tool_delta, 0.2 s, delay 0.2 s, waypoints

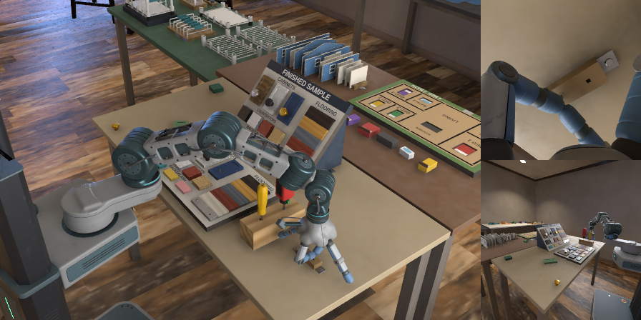R 194 1119 1085, 0 100 0, 72 0 70, 1, tips 0 -9 127, 122 0 140, 0 10 127, -122 0 140. Base. Camera 1137, -1 58 82, 100 1 0

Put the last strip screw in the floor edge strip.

R500500485500500500499t500502500i490500509m500497498r511500508
